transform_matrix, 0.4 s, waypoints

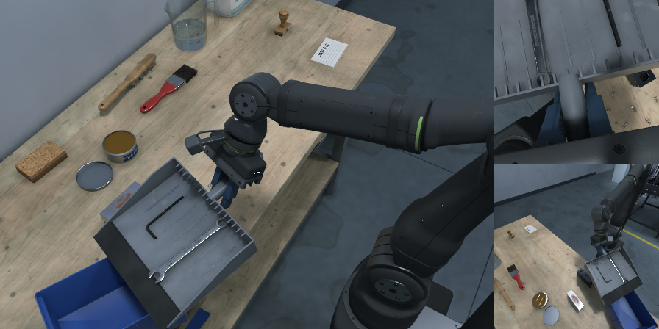R 364 108 1116, 12 35 -93, 95 -32 0, 22. Camera 36 547 1883, 33 -54 -77, -85 -53 0
matrix: 0.294 0.948 0.123 0.364 0.879 -0.319 0.354 0.108 0.374 0.005 -0.927 1.116; gripper: 0.022

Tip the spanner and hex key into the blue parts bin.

matrix: 0.310 0.949 0.061 0.370 0.933 -0.316 0.172 0.127 0.183 0.004 -0.983 1.154; gripper: 0.000
